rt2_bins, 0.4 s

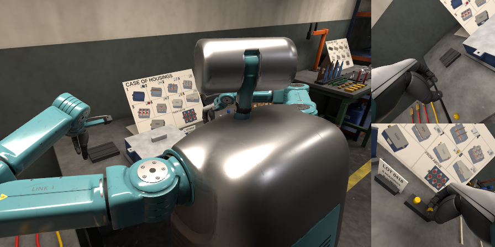R 583 -325 896, 0 0 -100, 100 -1 0, 8, tips 15 35 124, 22 57 125, 4 57 125. L 472 300 1032, 1 0 -100, -100 0 -1, 26, tips 15 -26 124, 21 -67 125, 4 -67 125. Base. Camera -226 375 1463, 73 -50 -47, -57 -82 0

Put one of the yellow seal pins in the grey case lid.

0 128 128 146 128 128 128 255 128 129 128 128 127 127 128 128 128 128 128 128 128 128 128 186 128 128 128 128 128 128 128 128 128 128 128 128
